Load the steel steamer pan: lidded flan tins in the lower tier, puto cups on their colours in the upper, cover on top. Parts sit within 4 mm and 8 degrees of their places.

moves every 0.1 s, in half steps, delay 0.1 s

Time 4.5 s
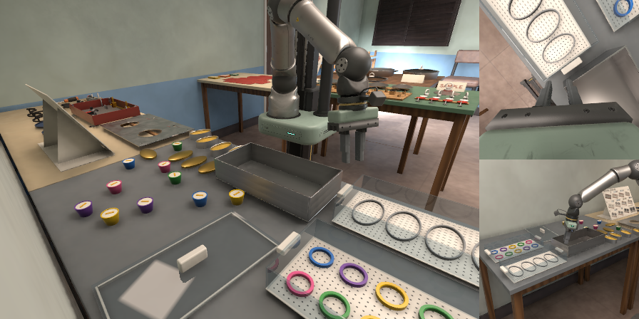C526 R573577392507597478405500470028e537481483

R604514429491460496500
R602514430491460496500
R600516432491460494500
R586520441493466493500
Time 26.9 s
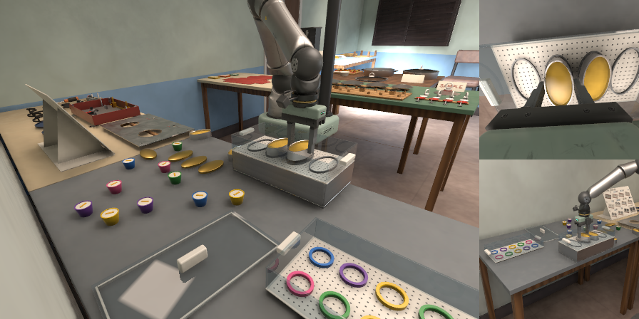C526 R542578419499600501428499570056e521476495

R500510500
R500508500
hold
hold
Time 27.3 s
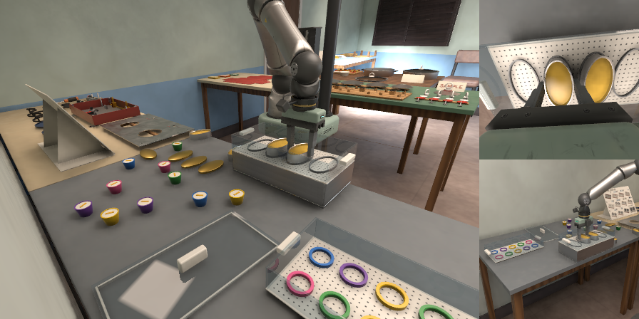C526 R542580419500600501428499570056e521477494

R500500500
hold
R500500500500500500510
R500500500500500500506
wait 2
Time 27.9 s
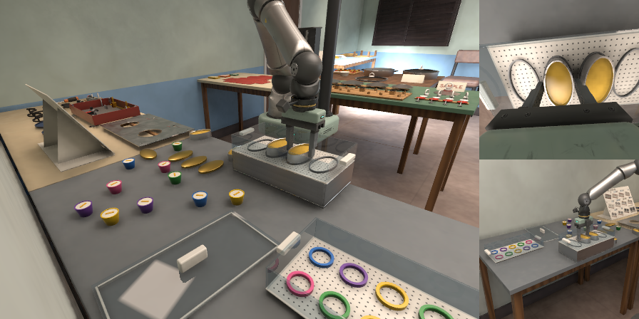C526 R542580419500600501428499570062e521477494

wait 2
R500484500
R498462502500502500500
R488434513500510500500e501472536
R475416526500522500500e505460556
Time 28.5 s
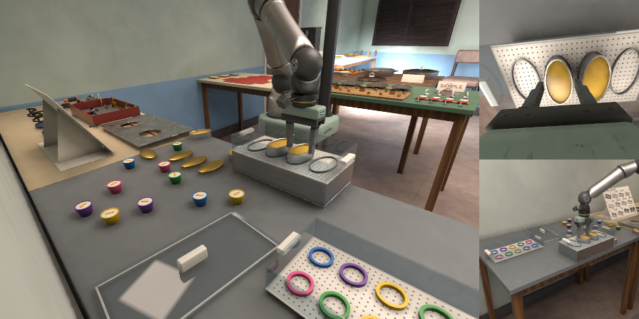C526 R542578419499600501428499570062e522475496

R458424543500538500500e512454569
R448442556500550500500
R439464562500556500500
R440478564500558500500
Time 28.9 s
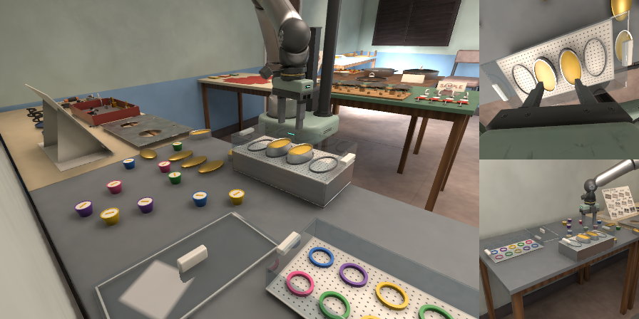C526 R534560428500600500450500587062e524466510

R440490564500558500500
R440496564500556500540
R440502564500556500540
R439506562500556500531
